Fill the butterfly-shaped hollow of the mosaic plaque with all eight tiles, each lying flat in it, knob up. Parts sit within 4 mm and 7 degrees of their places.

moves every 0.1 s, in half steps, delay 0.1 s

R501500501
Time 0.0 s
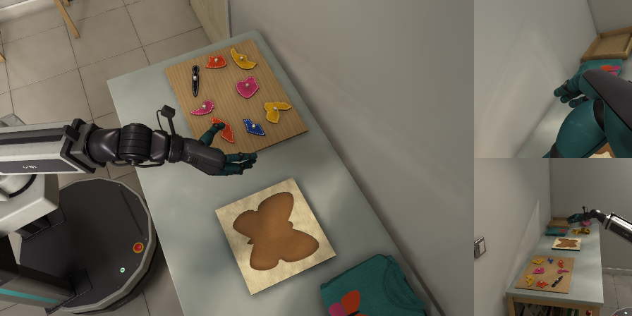C563 R489685354565544562567505426093t515490622i521603619m504605623r487605619l472601598e413673346

Rm500499500
Ri498500500m500485501r500493502l500498501
Ri496500500m500461494r500464501l501481507
Ri495500500m501442477r501441485l504457503
Rm502447465r503437465l509439482
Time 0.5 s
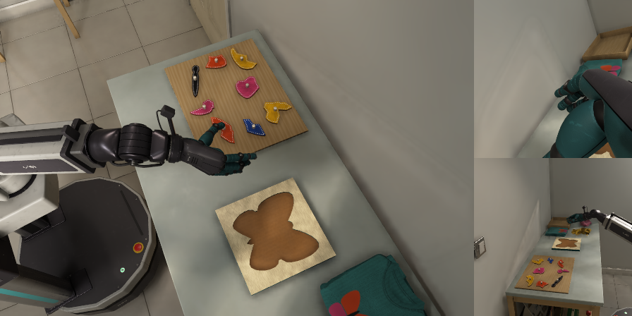C563 R489685354565544562567505426087t515490622i519603619m504580622r487585623l472592603e413673346

Rm502468470r505459461l509450468
Ri499500500r503483470
Rm501497493r501497490l503491483
Rm500499497r500499493l502498494
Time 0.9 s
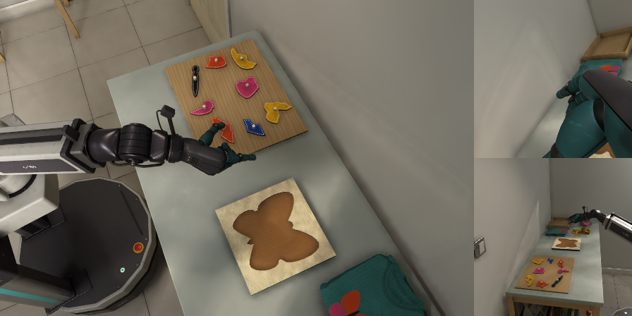C563 R489685354565544562567505426065t515490622i516603619m506537589r491532582l481534575e413673346

R500508514499494501500t500504500i500497501l501499497
R495518532496486504500t500507500i500494502
R491528549494478505500t500510500i499491503
R490536562493472504500t500511500i499490503
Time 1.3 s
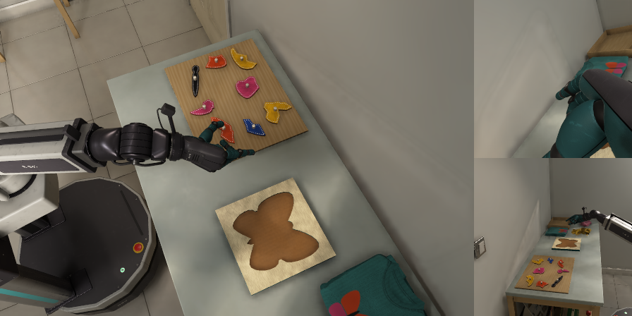C563 R488688358560546565572505430058t515495622i516599620m506536587r491532579l481532571e413674347

R487540570491468505500t500512500i499489502
R485542577490464507500t500512500i500489502
R482544580490464504500t500510500i500489501
R479544583490464504500t500507500i500490501
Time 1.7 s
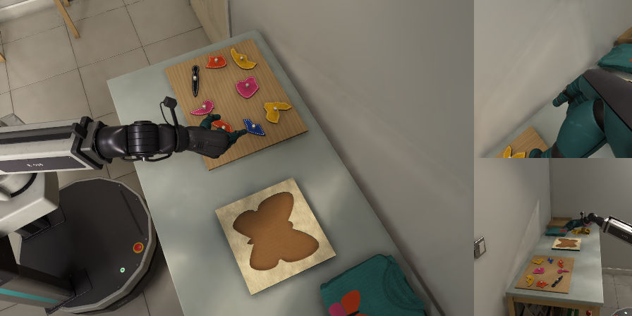C563 R484697375541553574586503450038t515509622i515586623m506536587r491532578l481532571e414679351

R476544583489464505500t500506500i500490500
R473542583489464502500i500490500
R469544584489464502500t500505500i500492500
R468544585489462502500t500506500
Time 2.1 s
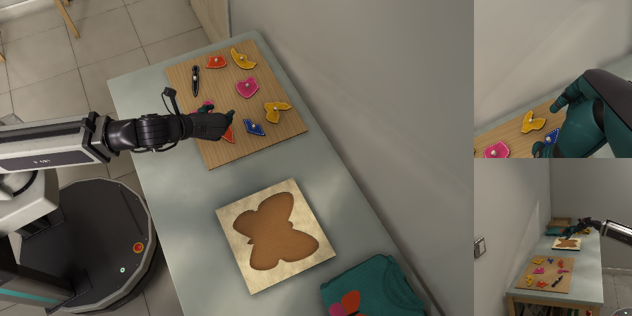C563 R477707393520560577597502474024t515516622i515574623m506536587r491532578l481532571e416684359

R465544585487462501500t500508500
R462544585489464500500t500503499i500493499m500500499l501500499
R459544585489464500500t501515496i502482496m500498496r500499496l501499497
R455544584489464500500t500502500i500501500m500500501r500499500l501500500
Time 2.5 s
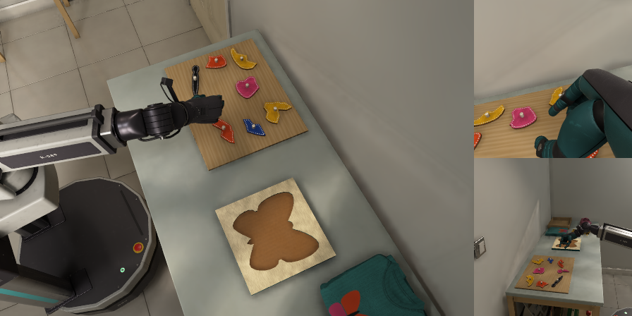C563 R468718412498567574600501501014t515522622i515568623m506536586r491532578l482532570e417689368

R455542581490464498500m500500501
R454542579490464498500r500500501l500501502
R455538572492468497500
R458536564492472497500
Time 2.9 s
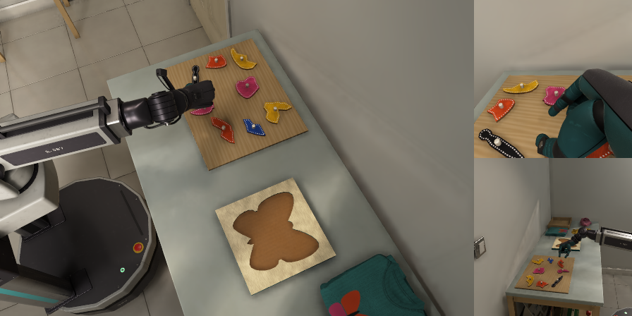C563 R457727429481573566596501527013t515525622i515570623m506536587r491531578l482532570e417694380

R467528550493478496500
R476520539494482497500
R487514524497488500500
R495506510
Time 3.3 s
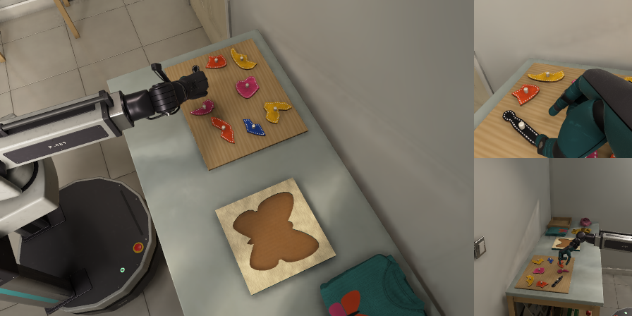C563 R450733439473577558591500542014t515525622i515570623m506536587r491531578l482532570e416698388

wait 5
R503500500
hold
hold
R503504503
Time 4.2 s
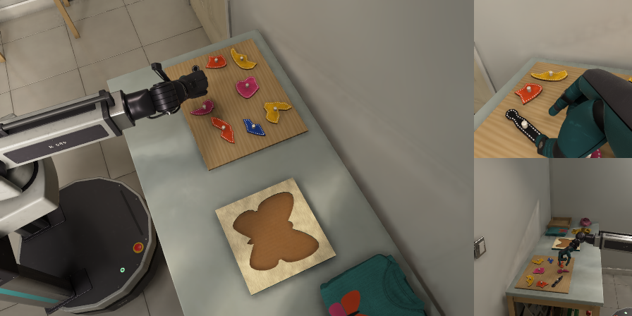C563 R450733440472577558590500543014t515525622i515570623m506536587r491531578l482532570e416698389

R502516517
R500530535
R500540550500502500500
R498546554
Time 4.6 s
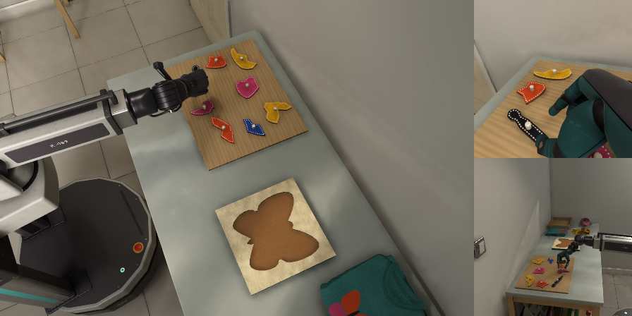C563 R449738445472577558590500543014t515525622i515571623m506536587r491531578l482532570e416701392

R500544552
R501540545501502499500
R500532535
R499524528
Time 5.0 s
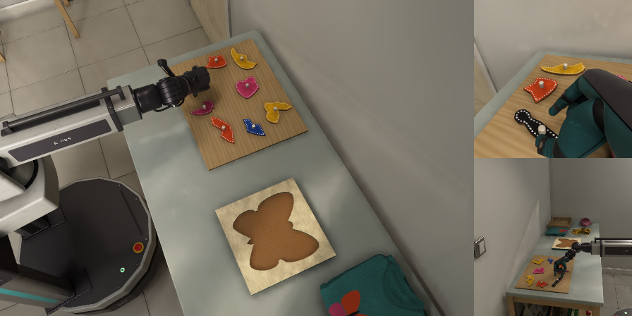C563 R449748457473576559591499542014t515525622i515571623m506536587r491531578l482532570e416711403

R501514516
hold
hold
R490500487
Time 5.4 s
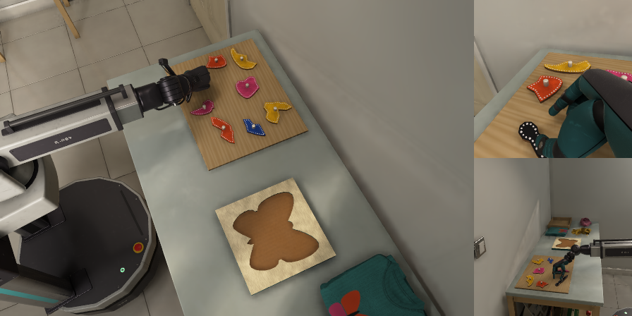C563 R449750459473576559591499542014t515525622i515571623m506536587r491531578l482532570e416712405

R480500475
R477500472
R482500478
R492500488
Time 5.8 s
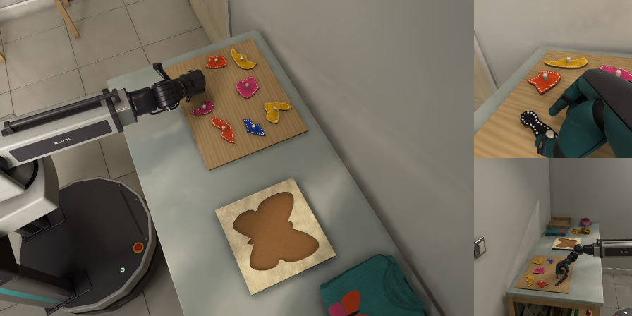C563 R445750454474576559591499542014t515525622i515571623m506536587r491531578l482532570e412712401

hold
hold
R500510497t500503500i500497500
R499518496t500507500i500494500
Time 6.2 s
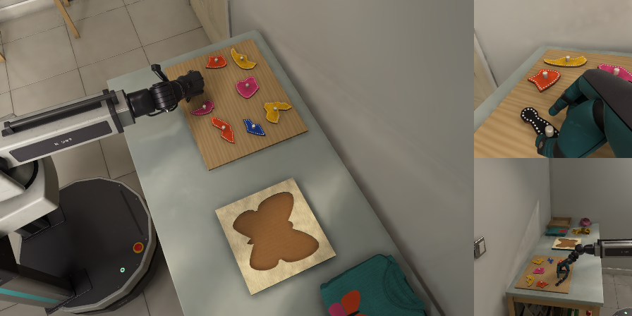C563 R444750453474576559591499542014t515525622i515571623m506536587r491531578l482532570e411712400

R500518497t500510500i501491499
R501514499i501494499
R501508501i501496500
Rt500504500i499500500
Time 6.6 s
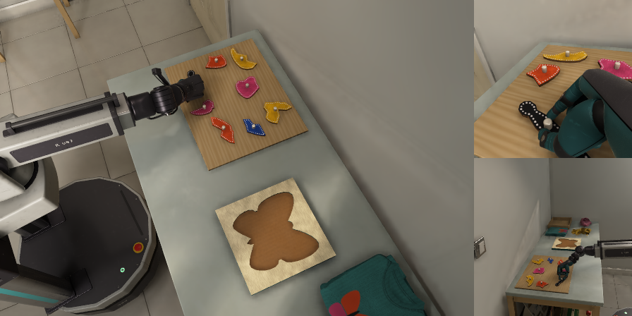C563 R444753453474576559591499542000t515534622i516562622m506536587r491531578l482532570e411715399

Ri500499500
R501500499
Rt500500499i500499500
Rt500505498i500495499m500499498r500500498l501500499
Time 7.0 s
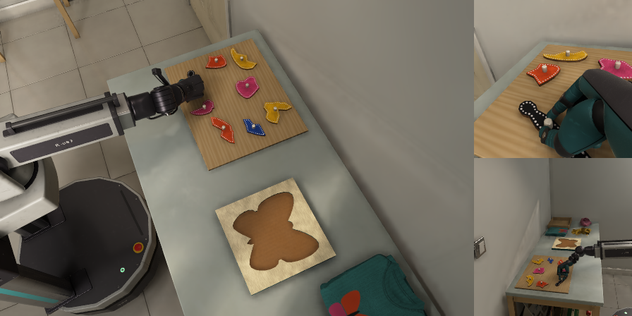C563 R444753453474576559591499542000t515536622i516562622m506536587r491531578l482532570e411715399

Rm500499496r500499496l501499497
Rm500498496l501499496
Rm500498496r500499496l501499496
R503496500m501499496r500499496l501500497
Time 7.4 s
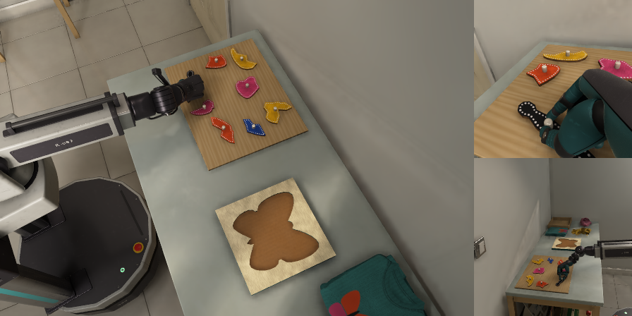C563 R444753453474576559591499542000t515537622i516560622m506535583r491530575l482531567e411715399

R501490499r500499496
R506480492500502500500
R513468482500504500500
R524468461500508500500
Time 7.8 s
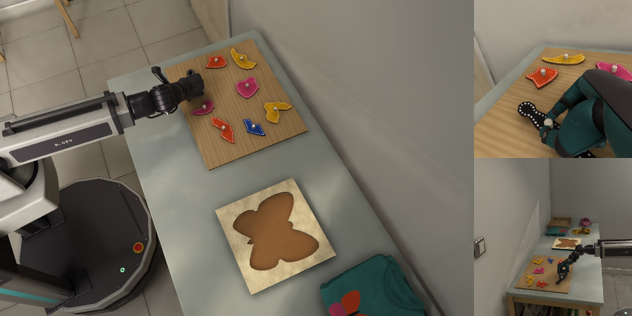C563 R445750452474576559591499541000t515537622i516560622m507534580r492530572l482531564e411713399

R534472440500514500500
R545478425500520500500
R551486414500522500500
R555490407500522500500t501505498m500500499r500500498l501500500
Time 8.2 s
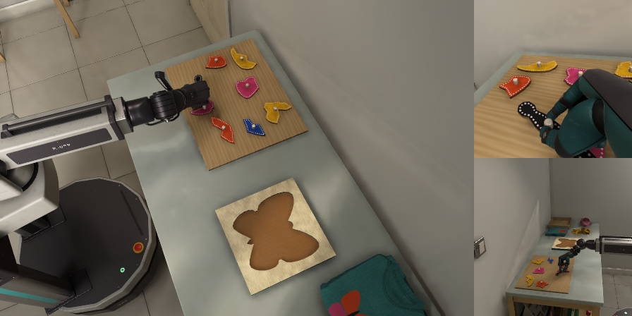C563 R453744438482576562595499530000t515537622i516560622m507534580r492529572l482531564e413708390

R557494406500522500500
R555498404500524500500
R552498404500524500500
R551498405497522500500
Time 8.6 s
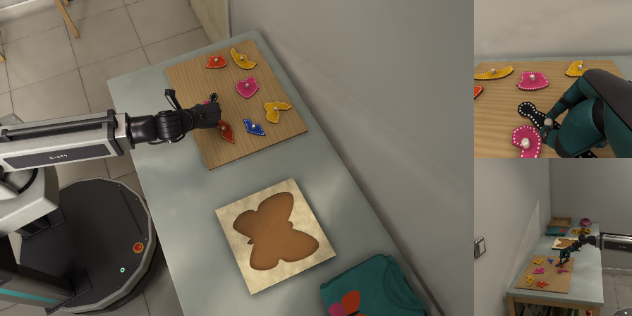C563 R465742416492576565599499513000t515537621i516560622m507534579r492530571l483531563e417707376

R552500404497524500500
R552502404500524500500
R551500403500524500500
R550500401499524499500
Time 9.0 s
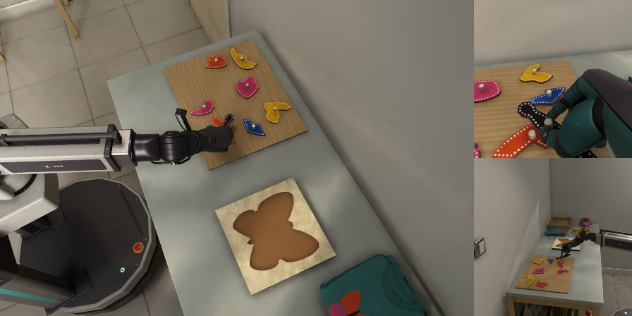C563 R476742395503576565600499496000t515537621i516560622m507534579r492530571l483531563e422706363

R548502402499524499500
R547502404499524501500
R547502401499524501500
R545502402499524499500
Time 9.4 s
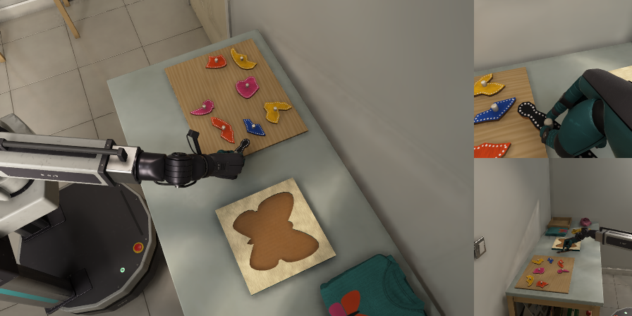C563 R487742373514576563598500478000t515537621i516560622m507534579r492530571l483531563e427706349

R545502402499524499500
R545502402499526501500
R544502401499526501500
R543500402499524499500t502505499
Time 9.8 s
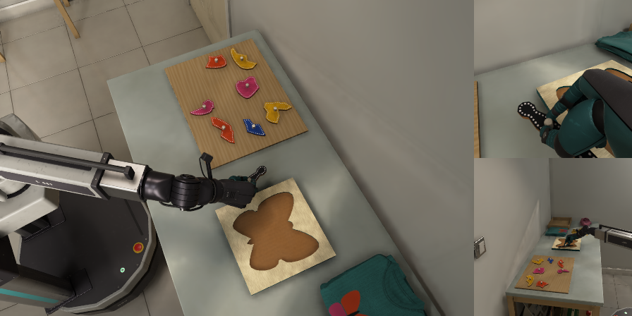C563 R497742351526576559592500460000t515537621i516560622m507534579r492530571l483531563e433706336

R543500402499526499500
R543502402499526499500
R543502405497524500500
R536508422499522501500
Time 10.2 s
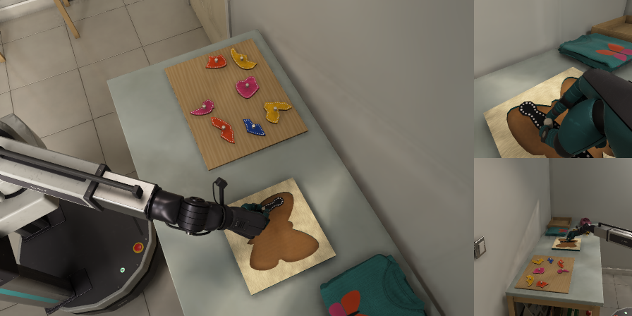C563 R507742326537576553582499443000t516537622i516560622m507534579r492530571l483531563e441706321

R529518437500518500500
R515530467499510499500
R505538490
R501524501
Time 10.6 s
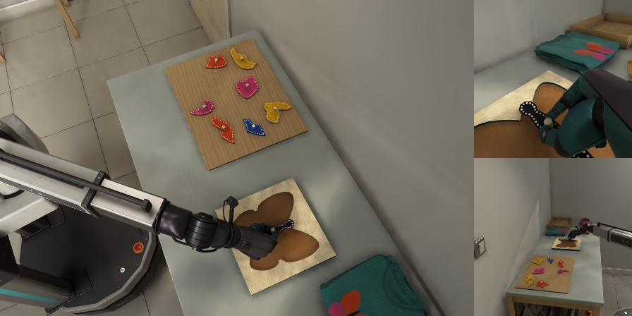C563 R511748317542576550577499436000t516537622i516561622m507534579r492530571l483531563e444711316

hold
hold
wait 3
R501502504
hold
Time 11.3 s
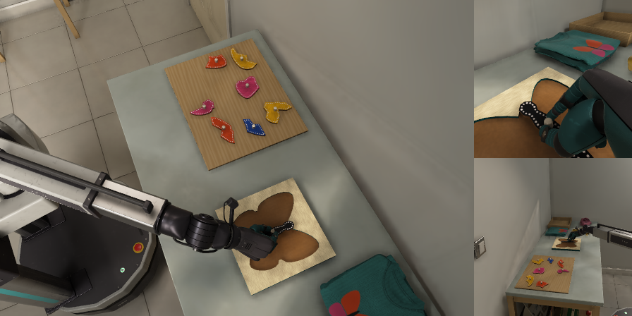C563 R511749317542576549577499436000t516537622i516561622m507534579r492530571l483531563e444712316

hold
hold
R499504501506500500500
R497510503511500500500
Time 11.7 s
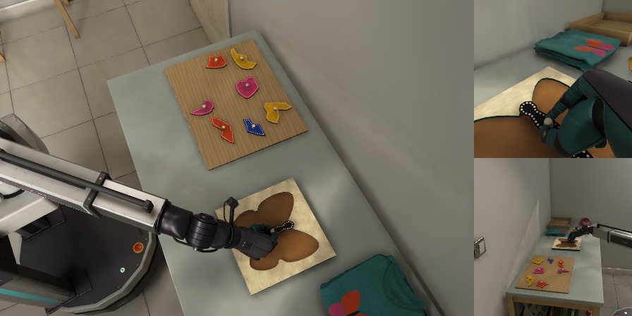C563 R511749317542576550577499436000t516537622i516561622m507534579r492530571l483531563e444712317

hold
hold
hold
R501500501501500501500
R501502501503500503500
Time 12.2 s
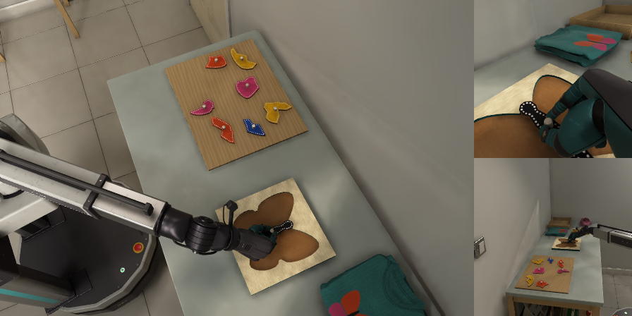C563 R511750318542574553577502436000t516537622i516561622m507534579r492530571l483531563e443714316

R501504501
R501504501t500504498
R500506503
R500506503
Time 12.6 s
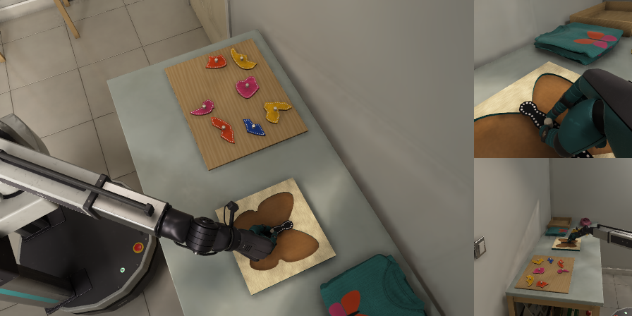C563 R511751318541573554577504436000t516537622i516561622m507534579r492530571l483531563e444714315

R501506501
R501508501
hold
hold
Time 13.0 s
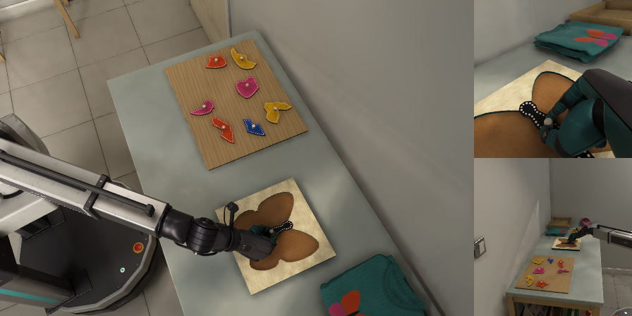C563 R511753318541573554577504436000t515537621i516561622m507534579r492530571l483531563e444715315

Rt500503499i500497499
R501500501t500501500i500499500r500500499
Rt500499500i500501500r500500501
Rr499500500
Rt500499500i500501500r500500499
R501498501t500499500i500501500r500500499
R500492500t500497500i499503500
R500486503t500492500i499506501m500501503r500500502l500500502
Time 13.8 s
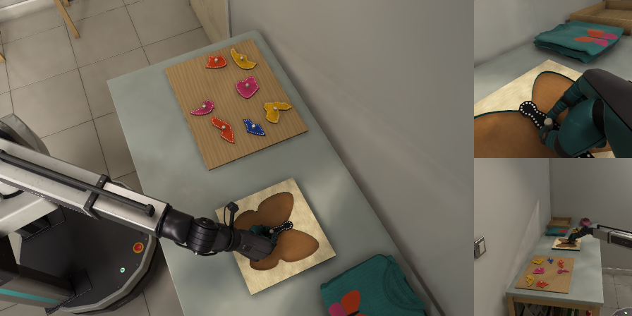C563 R511752318541574554577504436000t515536622i516562622m507534579r492530572l483531564e444715315

R500474506t500490500i499509501m499501505r500501503l500500504
R497466511500498500500t500491500i500506500m499501505l499501506
R488470534500492500500i500503500m499501505r500501503
R480480557499486499500m500501503r499501503
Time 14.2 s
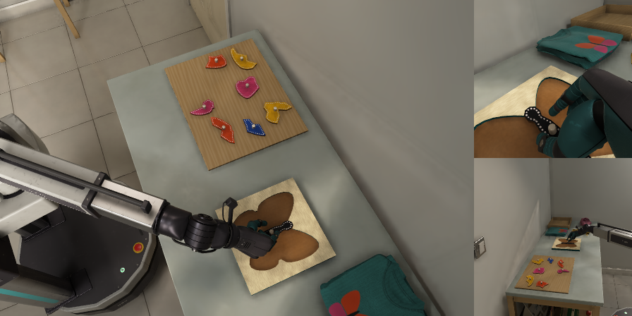C563 R510746320540574554578504437012t515526622i515570623m506535584r492531575l482531568e443711316

R474486574499480499500m500501502l500501502
R468490585497476500500
R466494592499476501500m500500501
R465496594500476500500m500500501l501500501
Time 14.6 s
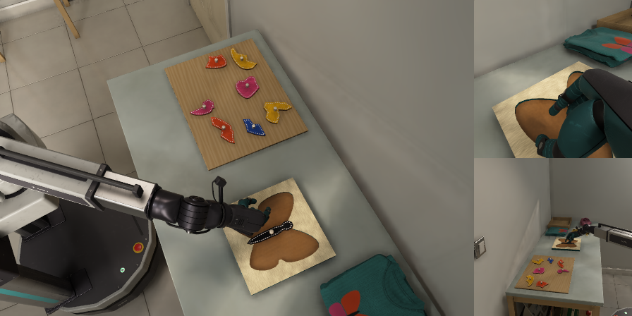C563 R503744337532575558586502450014t515524622i515571623m506536586r491531578l481532570e439708325

R465498594499476499500
R466498592499476499500
R466500595500474500500
R465502597499474501500
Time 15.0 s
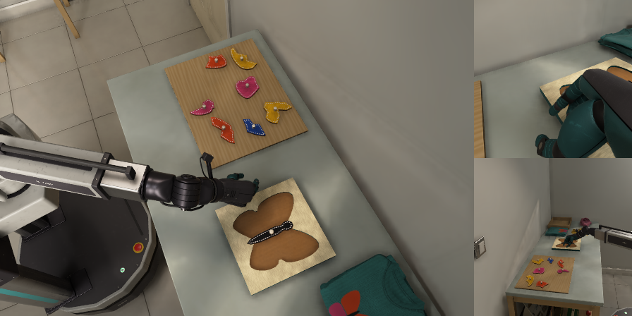C563 R495743358522575562594501466014t515524622i515571623m506536587r491531578l482532570e433707337

R465502594500476500500
R466500592500476500500
R466502592499474499500
R466504595499474499500
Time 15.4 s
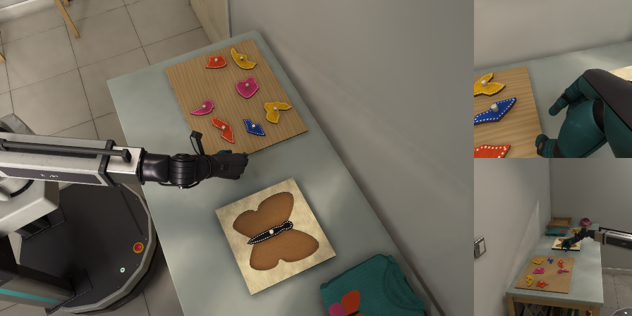C563 R486743379510576564599501484014t515524622i515571623m506536587r491531578l482532571e429707349

R466506592500476500500
R469508587500478500500
R474512574500480500500
R478516562500484500500
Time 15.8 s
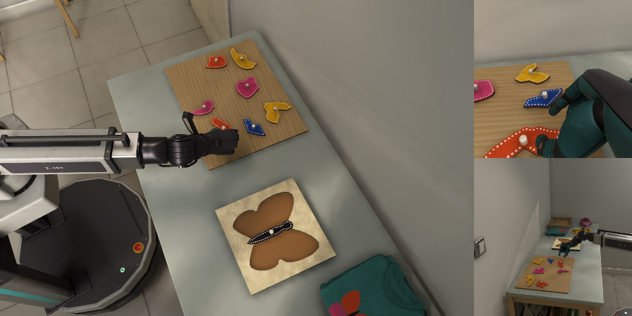C563 R478745398499577564600500501014t515524622i515571623m506536587r491531578l482532571e426708361

R486522541500490500500
R495524518500494500500
R498516507
hold
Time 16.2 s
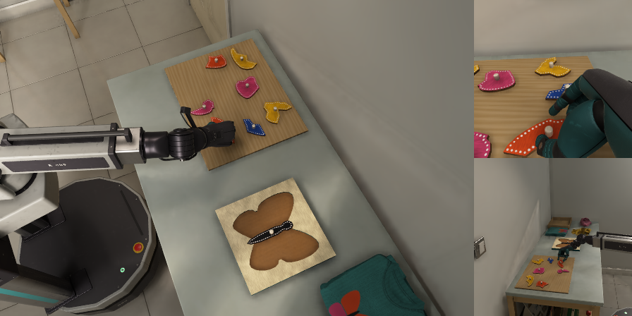C563 R475749406495577564600499509014t515524622i515571623m506536587r491531578l482532571e426711367

R500502500
hold
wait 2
R503510500t500503500i500498500
R503518500t500506501i500494500
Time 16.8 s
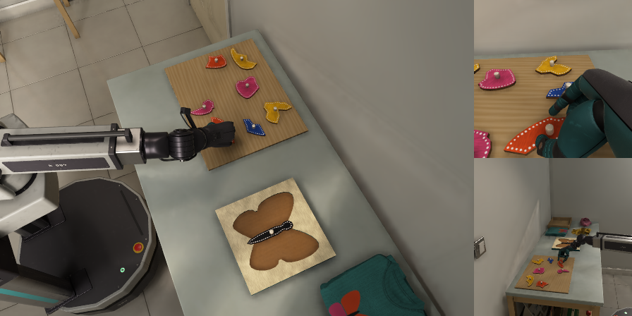C563 R475749406495577564600499509014t515524622i515571623m506536587r491531578l482532571e426712367

R500518500t500509500i501491499
R500514500t500511500i501490499
R501508501t500503499i500497500m500500499r500500499l501500499
Rt499499500i499504501m500501500l501500500
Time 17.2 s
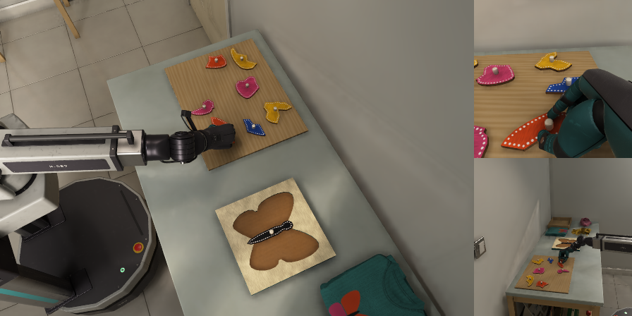C563 R475753406495577564600499509000t515534622i516561622m506536587r491531578l482532571e426715367

Rt500501500i500503500
Rt500503501i500498500m500500501
Rt500504500i500497499
Rt500503500i500497500
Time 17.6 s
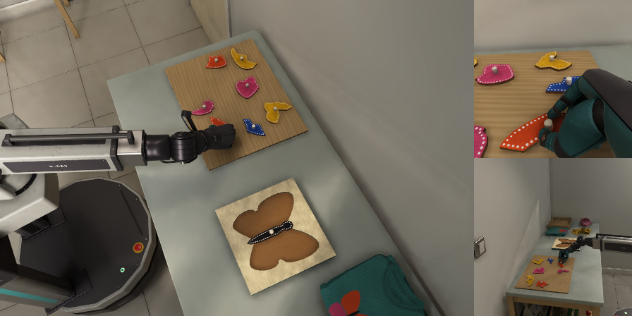C563 R475753406495577564600499509001t515534622i516564622m506537587r491532578l482532570e426715367

Ri500499500
Ri501497500
Rt500504498i500496499m500499498r500499499l501500499
Rm500498496r500499496l501500497
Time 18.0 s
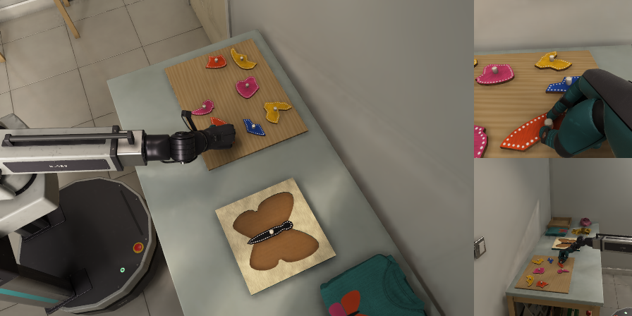C563 R475753406495577564600499509000t515536622i516561622m506536587r491532578l482532570e426715367

Rt500505498i500496499m500498496
Rm500498496r500499496l501499497
Rm500499496r500499496l501500497
Rr500499496
R501498499m500500497l501500498
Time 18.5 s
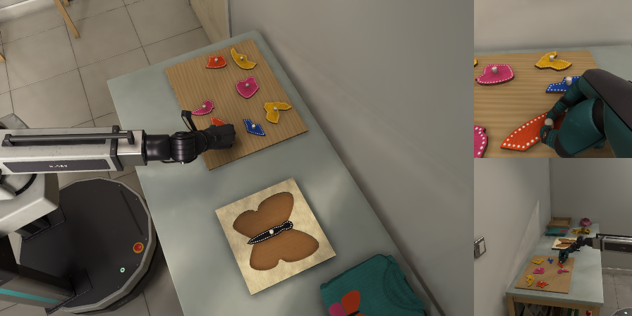C563 R475753406495577564600499509000t515537621i516561622m506534582r491530573l482531565e426715367

R501492499
R504482496500504500500
R509472489500508500500
R516470474500514500500
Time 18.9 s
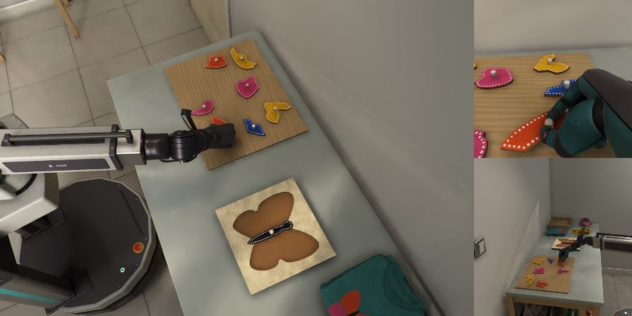C563 R476750405496577564600499507000t515537621i516561622m506534579r491530572l482531564e426713367

R525474457500522500500
R531480446500530500500
R534482437500534500500
R537486435500536500500
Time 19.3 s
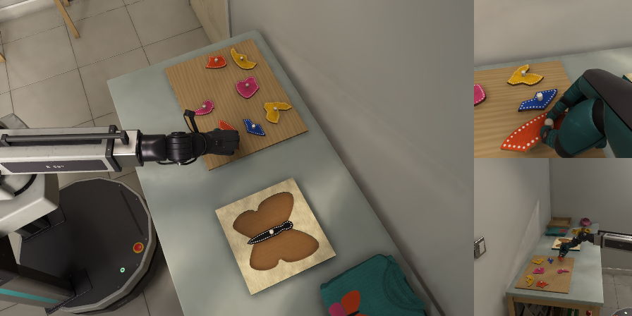C563 R482745395508577564599500488000t515537621i516561622m506534579r491530572l482531564e425708363

R540490432499538501500
R540494432499538501500
R539498436500536500500
R539498436500538500500t502504499m500500499r500500498
